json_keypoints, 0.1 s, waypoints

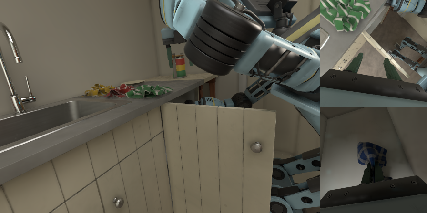R 739 -61 610, 67 1 -75, 0 -100 -1, 8. L 449 288 1046, 14 -23 -96, -88 -47 -1, 61. Base. Camera 157 844 1064, 57 -78 -26, -82 -56 -12
{"right": {"points": [658.9, -61.7, 699.2, 738.9, -47.0, 609.9, 738.9, -75.1, 609.7]}, "left": {"points": [432.7, 316.1, 1161.9, 413.5, 269.5, 1045.8, 484.8, 307.5, 1046.8]}, "base": [0.0, 0.0, 0.000]}

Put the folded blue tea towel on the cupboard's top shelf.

{"right": {"points": [658.5, -61.7, 699.1, 738.2, -49.2, 609.4, 738.2, -74.5, 609.4]}, "left": {"points": [433.3, 316.5, 1162.0, 413.9, 269.8, 1045.9, 485.3, 307.6, 1046.9]}, "base": [4.0, 1.0, 0.000]}
